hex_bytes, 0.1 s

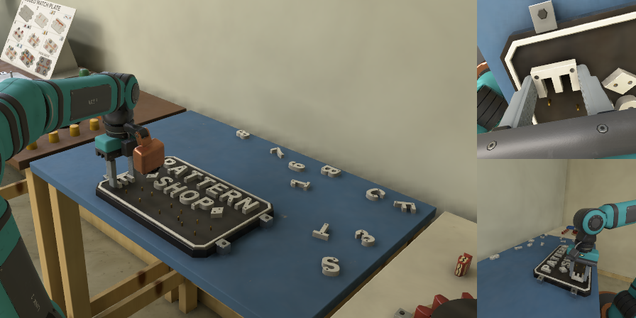R -260 611 1102, 0 100 1, 68 0 74, 46. Camera 652, 2 44 90, 100 -4 0

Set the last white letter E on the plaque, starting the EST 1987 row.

7FB802815800800800AAC
